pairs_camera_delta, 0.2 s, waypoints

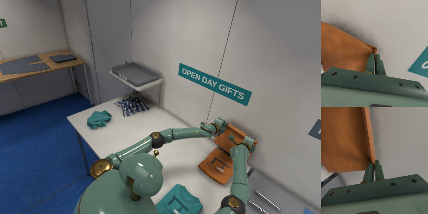R 537 197 1090, 66 -19 73, 20 -89 -41, 6. L 420 112 1186, 77 -13 63, 21 -88 -43, 4. Base. Camera 997, 5 -82 -56

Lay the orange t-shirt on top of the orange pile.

R: position x=-65 y=+77 z=-16 rotation rx=-7.7 ry=-5.3 rz=+5.0 grip=-1 | L: position x=-66 y=+79 z=-19 rotation rx=-5.7 ry=-5.1 rz=+6.9 grip=-3 | base forward=+0 left=+0 turn_left=+0.0
